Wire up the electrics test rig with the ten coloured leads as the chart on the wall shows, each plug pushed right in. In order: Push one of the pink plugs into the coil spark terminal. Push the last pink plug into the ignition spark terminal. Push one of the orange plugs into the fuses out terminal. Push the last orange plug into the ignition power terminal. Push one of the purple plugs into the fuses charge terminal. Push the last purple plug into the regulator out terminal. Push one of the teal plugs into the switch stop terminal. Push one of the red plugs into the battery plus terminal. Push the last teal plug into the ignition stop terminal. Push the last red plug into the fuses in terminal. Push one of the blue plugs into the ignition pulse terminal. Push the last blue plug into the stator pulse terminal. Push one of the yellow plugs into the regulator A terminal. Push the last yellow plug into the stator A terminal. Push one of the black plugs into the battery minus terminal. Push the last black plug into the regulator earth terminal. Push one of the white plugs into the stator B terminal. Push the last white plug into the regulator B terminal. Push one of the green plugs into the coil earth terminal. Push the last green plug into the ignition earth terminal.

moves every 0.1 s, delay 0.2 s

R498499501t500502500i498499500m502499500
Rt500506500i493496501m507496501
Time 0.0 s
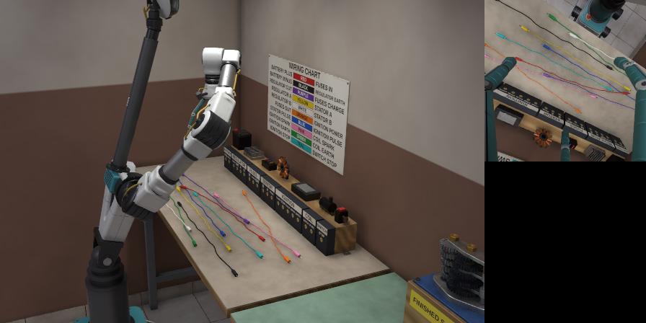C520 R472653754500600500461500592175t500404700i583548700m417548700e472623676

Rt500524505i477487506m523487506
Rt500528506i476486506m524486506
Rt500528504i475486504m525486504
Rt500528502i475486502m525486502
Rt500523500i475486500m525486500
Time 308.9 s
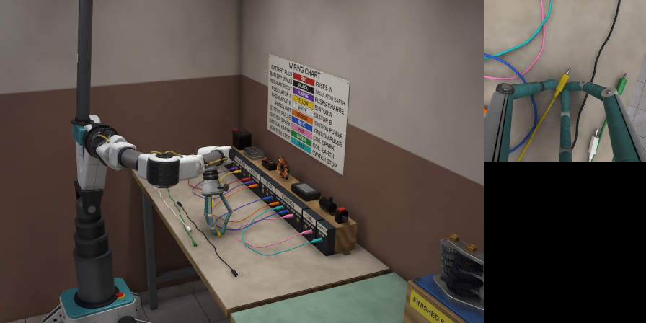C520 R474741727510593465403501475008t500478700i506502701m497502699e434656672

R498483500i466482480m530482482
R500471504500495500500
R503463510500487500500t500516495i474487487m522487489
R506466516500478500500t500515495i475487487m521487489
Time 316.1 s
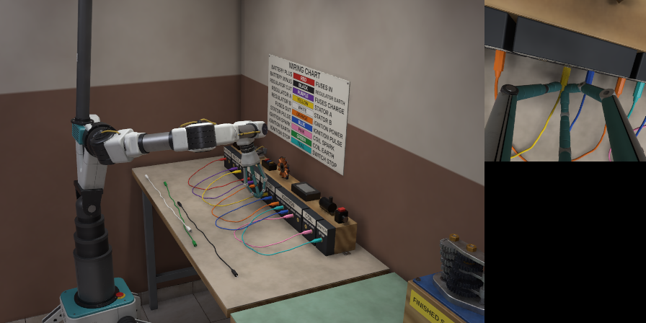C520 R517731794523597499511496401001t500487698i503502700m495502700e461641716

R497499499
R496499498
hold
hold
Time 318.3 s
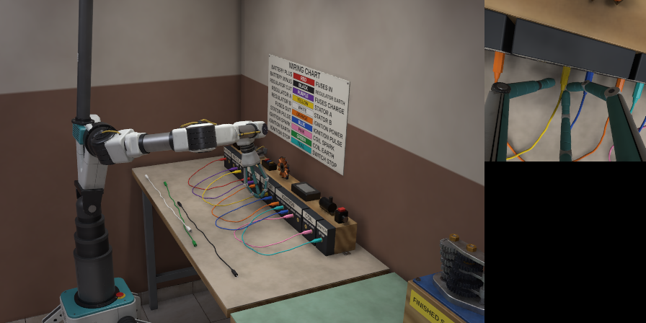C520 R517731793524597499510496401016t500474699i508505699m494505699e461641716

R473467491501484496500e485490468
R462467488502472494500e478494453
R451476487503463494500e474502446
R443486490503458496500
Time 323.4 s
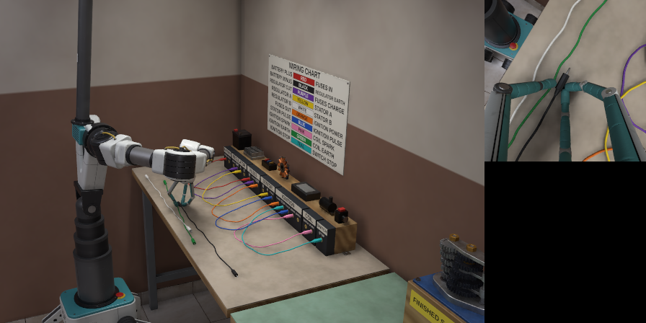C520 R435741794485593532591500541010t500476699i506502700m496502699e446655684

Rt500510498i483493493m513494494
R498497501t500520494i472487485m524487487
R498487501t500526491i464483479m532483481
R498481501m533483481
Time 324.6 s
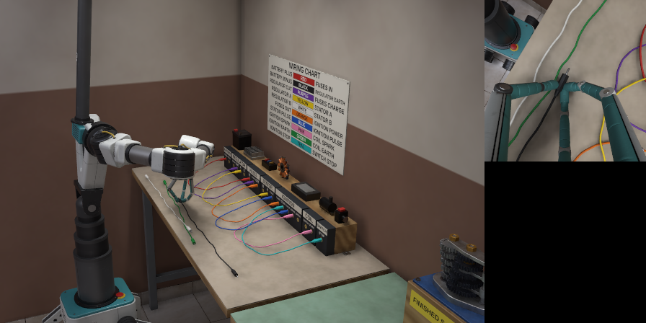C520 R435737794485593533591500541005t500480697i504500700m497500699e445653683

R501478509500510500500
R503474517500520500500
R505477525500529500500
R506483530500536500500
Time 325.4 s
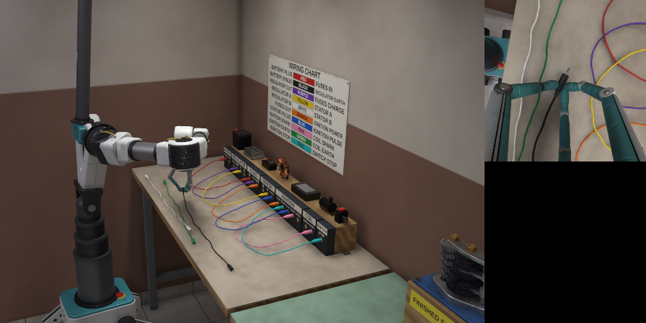C520 R438728804499593536600500503005t500480697i504500700m497500699e450647691

R511488549500540500500
R514491560501537499500
R517493570501533499500e516477590
R519496576501528499500e510483592
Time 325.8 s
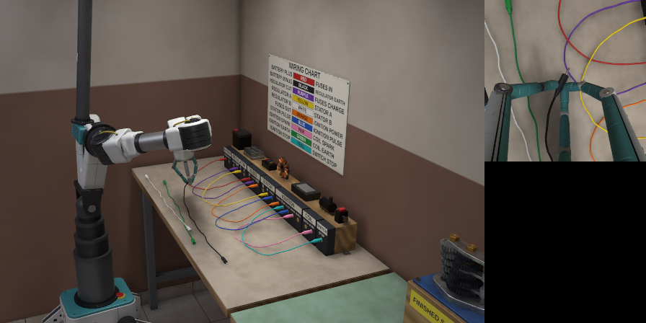C520 R442724816514594532592500460005t500480697i504500700m497500699e458635711

R521498578500524500500e505490587
R521499578501521500500e500497582
R521500578501520500500e496501578
R522500578501519499500t500517495i471486485m527486486
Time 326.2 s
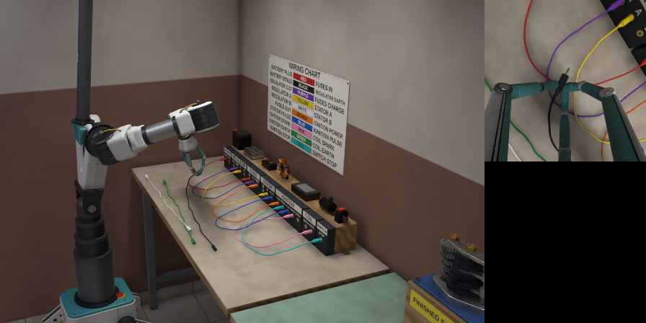C520 R450723839524594525573500432005t500480697i504500700m497500699e462628741

R522500578501519499500t500520493i468484482m530484483
R522500578501518499500t500522493i465483480m532483481
R522501577501518499500
R524505570501516499500
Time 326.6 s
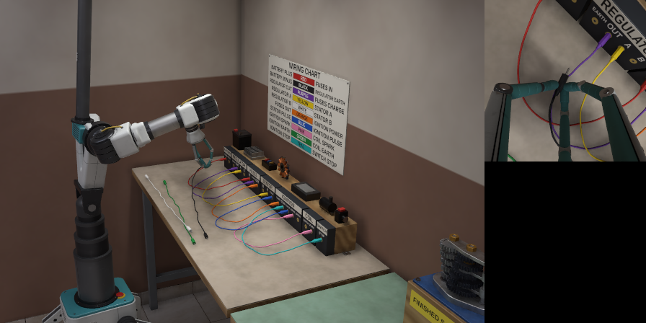C520 R458723863529594519556500417005t500481697i504500700m498500699e460629767

R525511560501513499500
R525517542501509499500
R523519526
R516515512
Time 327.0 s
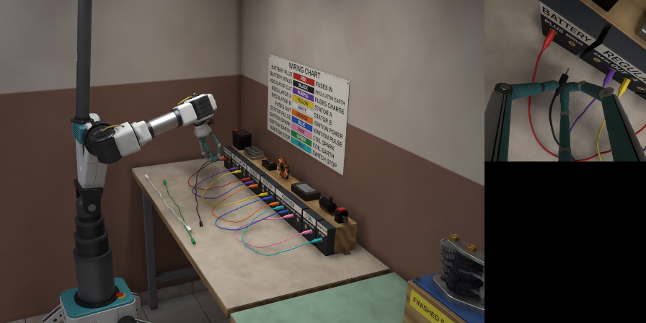C520 R466725886532594514540500408004t500481697i504500700m498500699e453636790

Rt500514496i474487487m524487488
Ri474488487m523488488
hold
hold
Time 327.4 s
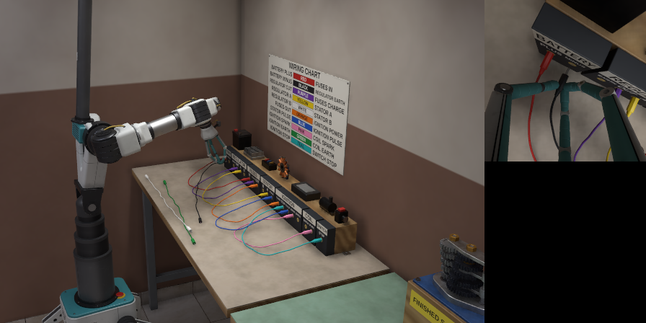C520 R472730893533594513536500407004t500481697i504500700m498500699e451642796

R502498501500501499500t500516495i472486485m526486486
R505498503500502499500t500518495i470486484m527485485
R509498504i470485484m528485485
R510499504t500518494
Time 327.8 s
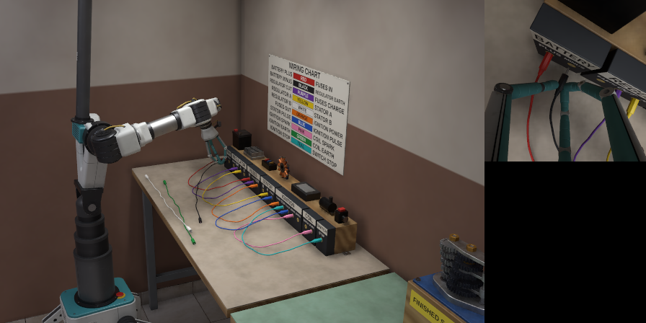C520 R473730893533593513536500407005t500481697i505500700m498500699e452642796

R511500504
R511500504t500519493i468484482m530484483
R506502503502500496500t500522492i465482479m534482480
R500503501503500492500t500525491i462480476m537480477
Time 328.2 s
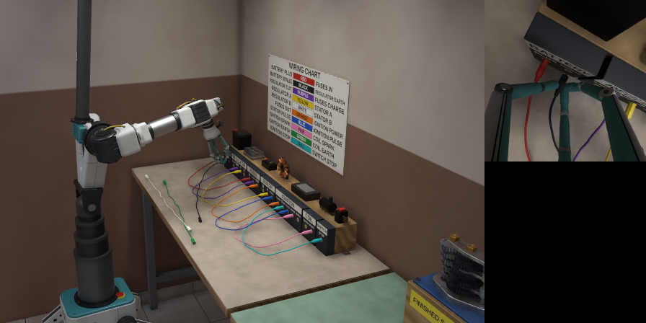C520 R476730894534593512535500406004t500481697i504500700m497500699e451643797

R499503499t500526490i461479474m539479475
hold
R500501500501501497500i461479475
hold
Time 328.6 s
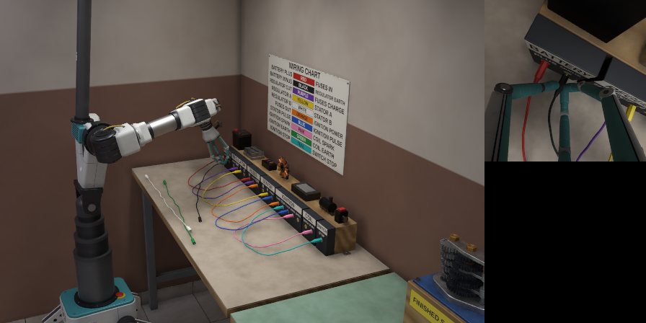C520 R476731894539591515535500406003t500482697i503500700m497500699e451642797

hold
R501500501500500500500
hold
hold
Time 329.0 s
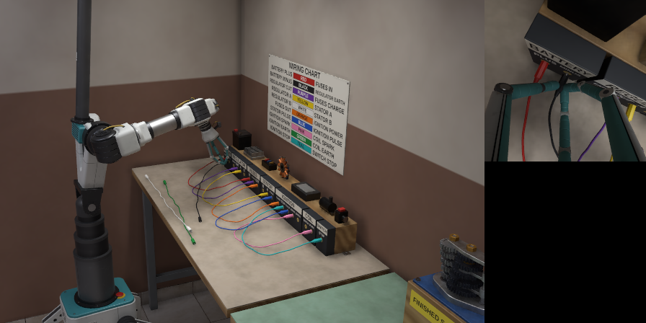C520 R476731894541590515534500406003t500482697i503500700m497500699e451641797

hold
Rt500496500i504504500m496504500
Rt500494500
Rt500493500
hold
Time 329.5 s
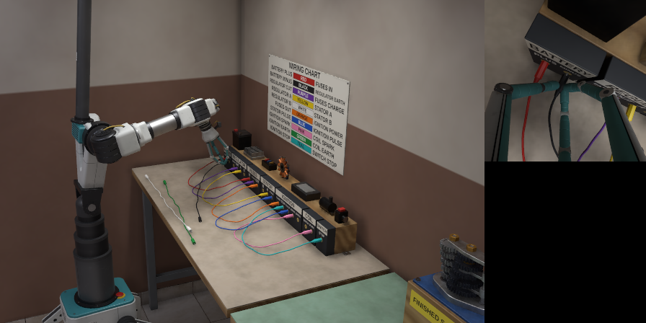C520 R476731894540590515535500406005t500481697i504501700m496501699e451641797

Rt500499502
R498498500t500500502
Rt500500502
Rt500499501
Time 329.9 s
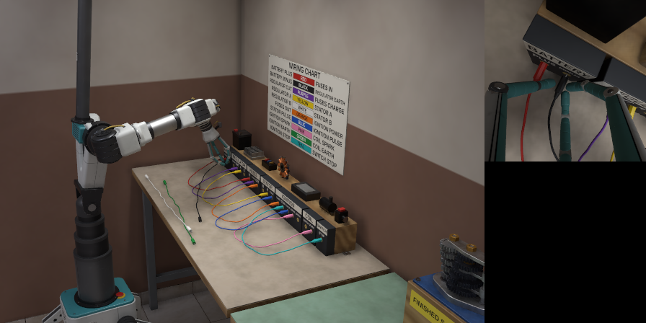C520 R477731894540590515535500406015t500475698i507504700m493504699e451641797

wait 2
R495499501497507505500t500504500i495497500m504498500
R492498501494514510500
R489498502493520515500t500504500m504498500
R488498502493520516500t500504500i497499499m503498500
R490499501495515512500t500504501
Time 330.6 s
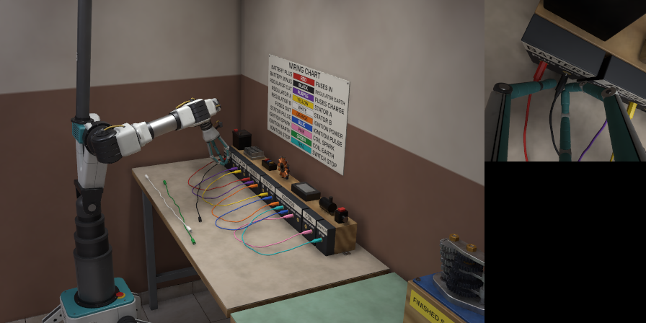C520 R476731894537592511529499404010t500477699i505502700m494503700e450643800

Rt500505500
Rt500503499i491496497m507496497
Rt500509496i483491493m515491493
Rt500512495i478489490m520489490
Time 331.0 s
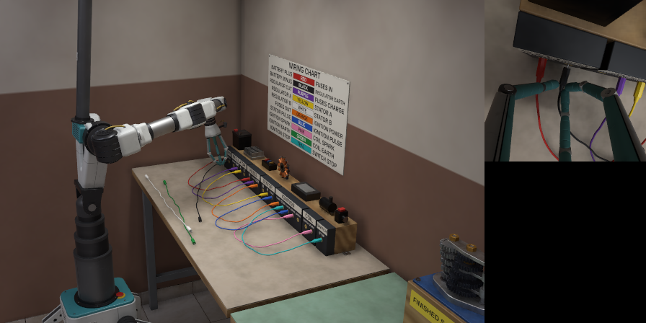C520 R472731894524597499511496401006t500482700i505502701m495502700e445647806

Rt500510497i481491492m518491492
hold
Ri481491491m519491492
R500498500t500510497
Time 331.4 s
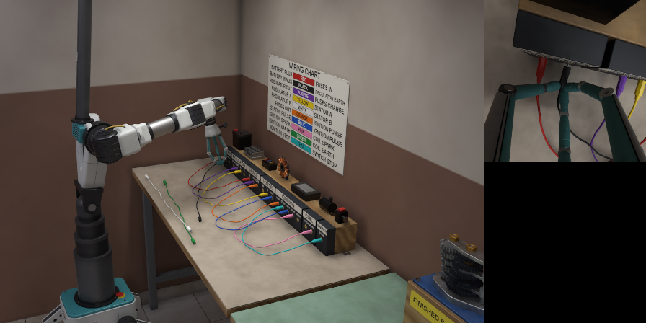C520 R472731894524597499511496401002t500485698i504500700m496500700e445647806

R501497500i480491491
R504496501t500511497m520491491
R507497502t500512496i478490490m521490490
R511498502t500513496i477489489m523489489
R515499502t500514495i476488488m524488488
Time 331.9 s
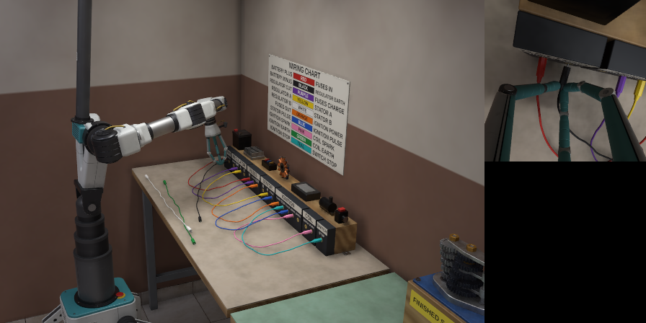C520 R472731894523597499511496401002t500485698i503500700m496500700e445647806

R517499501i477488488
R517499501
R509499500m526487488
R498499500
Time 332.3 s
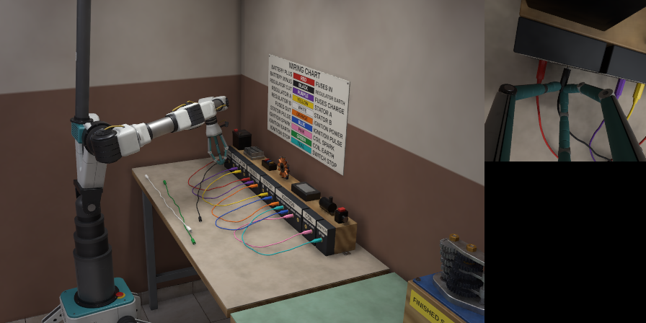C520 R473731894523597498512496401001t500486697i501501700m494501700e445648807

R496499500
hold
hold
hold
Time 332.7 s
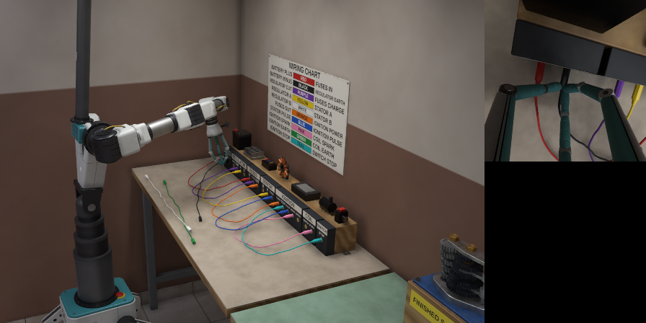C520 R474731894523597498511496401001t500487697i502500700m495502701e445648807

hold
Rt500495499i503503499m497502499
Rt500496499
Ri504503499
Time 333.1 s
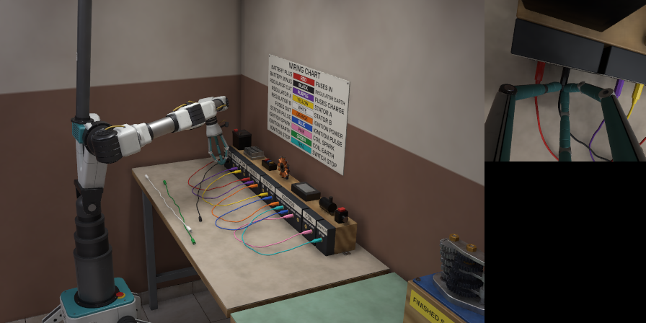C520 R474731894524597499511496401001t500487697i503500700m495502700e445648807

Rt500494500
Rt500493501i504502501
Rt500496501i505502502
Ri506501502
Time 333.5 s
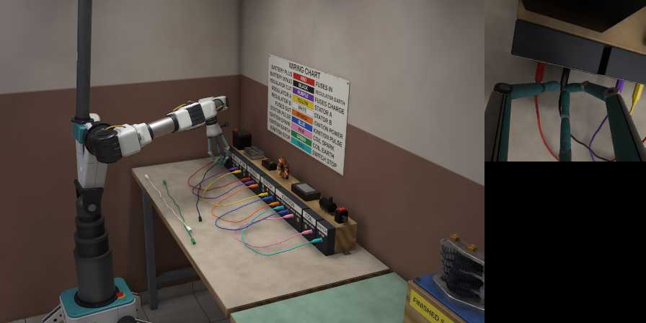C520 R474731894524597499511496401010t500481696i506504699m493504699e445648807

Ri501499500
Rt500498501i498499499
Rt500497502i496499499
hold
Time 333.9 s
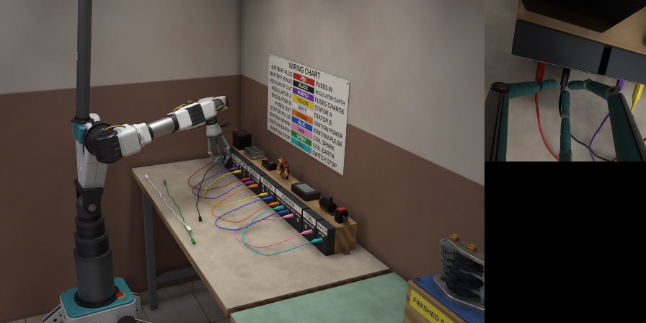C520 R474731894524597499511496401016t500477697i510505700m493505700e445648807

hold
Ri498499499
Ri498498499
R495492499500501500500i498498499
R488481496500503499500i498498499
R479470486500510497500
R470465471500521494500i501500500
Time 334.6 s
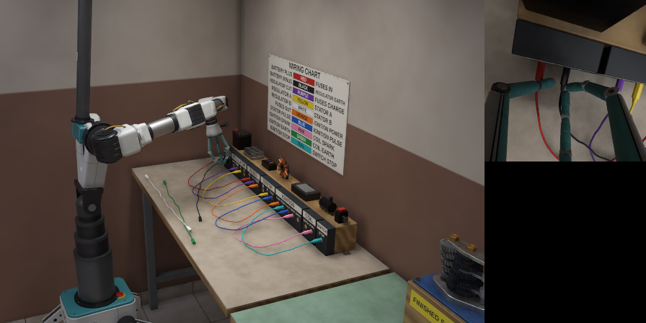C520 R473730894524597498510496401015t500474699i507504699m493505700e445648807

R469470453500529493500i501501501e509461473
R474482436500532495500t500499500e516465462
R482493423500531497500
R487499417500529499500i501500500
